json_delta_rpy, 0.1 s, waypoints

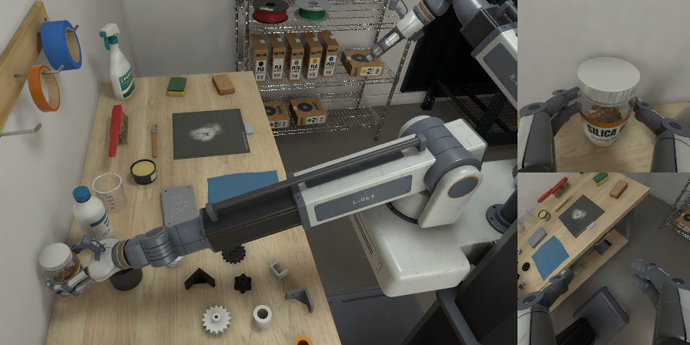R 508 110 314, 22 57 -80, 77 -60 -22, 82, tips 0 -52 146, 12 47 147, -12 47 147. L 71 959 75, 16 91 -38, 99 -17 0, 67, tips 0 45 146, 12 -39 147, -12 -39 147. Camera -424 639 817, 69 -15 -70, -18 -98 4

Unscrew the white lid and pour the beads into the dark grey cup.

{"right": {"position": {"x": -6.7, "y": 50.1, "z": -1.3}, "rotation": {"roll": -0.2, "pitch": 6.1, "yaw": -7.1}, "grip": 0.58, "thumb": {"thumb_x": 0.0, "thumb_y": 8.7, "thumb_z": -0.2}, "index": {"index_x": 0.0, "index_y": -6.6, "index_z": 0.0}, "middle": {"middle_x": 0.0, "middle_y": -6.7, "middle_z": 0.0}}, "left": {"position": {"x": -0.5, "y": -1.6, "z": 11.0}, "grip": 0.39, "thumb": {"thumb_x": 0.0, "thumb_y": -30.3, "thumb_z": -6.1}, "index": {"index_x": 0.0, "index_y": 22.2, "index_z": -4.1}, "middle": {"middle_x": 0.0, "middle_y": 22.2, "middle_z": -4.1}}}
